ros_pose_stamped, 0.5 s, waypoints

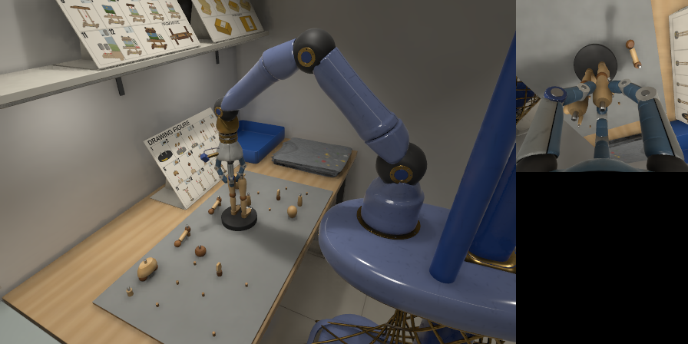R 558 -43 970, 0 1 -100, 50 -87 0, 23, tips 0 -19 146, 17 9 146, -17 10 145. Base. Camera 111 728 1514, 36 -79 -50, -92 -40 -3
pose: {position: {x: 0.5581, y: -0.0429, z: 0.9705}, orientation: {x: -0.966, y: -0.259, z: -0.003, w: 0.003}}
gripper: {position: 0.0230}
thumb: {thumb_x: 0.0000, thumb_y: -0.0187, thumb_z: 0.1458}
index: {index_x: 0.0171, index_y: 0.0094, index_z: 0.1459}
middle: {middle_x: -0.0175, middle_y: 0.0102, middle_z: 0.1454}
base: {forward: 0.0000, left: 0.0000, turn_left: 0.000}

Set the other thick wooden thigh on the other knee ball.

pose: {position: {x: 0.5579, y: -0.0438, z: 0.9724}, orientation: {x: -0.966, y: -0.259, z: -0.003, w: 0.003}}
gripper: {position: 0.0264}
thumb: {thumb_x: 0.0000, thumb_y: -0.0207, thumb_z: 0.1454}
index: {index_x: 0.0188, index_y: 0.0109, index_z: 0.1456}
middle: {middle_x: -0.0187, middle_y: 0.0112, middle_z: 0.1454}
